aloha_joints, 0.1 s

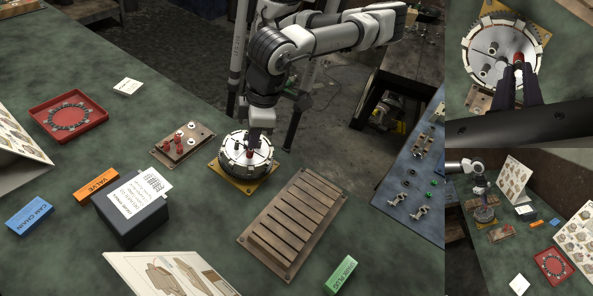R joints -63 114 84 98 65 92 -149, 725 79 131, 0 0 -100, 93 37 0, 11. Torso joints 544. Base. Camera 1192 152 610, -64 -20 -74, -36 93 7
[-1.092, 1.988, 1.457, 1.716, 1.136, 1.614, -2.608, 0.10, 0.544, 0.000, 0.000, 0.000]

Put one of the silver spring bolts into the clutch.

[-1.094, 1.984, 1.461, 1.719, 1.140, 1.609, -2.606, 0.00, 0.544, 0.000, 0.000, 0.000]
